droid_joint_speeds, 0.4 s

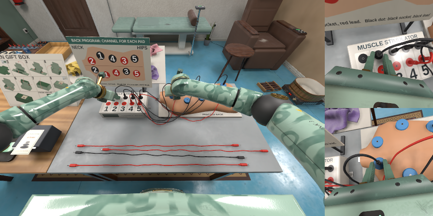R joints 71 18 -85 79 57 -76 86, 611 -61 98, 57 6 -82, 10 -99 0, 24. L joints 58 46 -68 81 74 -53 24, 611 274 75, 52 -23 -82, -42 -91 0, 24. Torso joints 365. Base. Head 0 53. Camera 131 0 594, 61 0 -80, 0 -100 0

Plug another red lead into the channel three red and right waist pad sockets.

[0.11, 0.16, 0.08, 0.47, 0.26, -0.45, 0.24, 0.78, 0.06, 0.28, 0.05, 0.42, 0.10, -0.22, 0.21, 0.78, 0.000, 0.000, 0.000, 0.000, 0.00, 0.00]
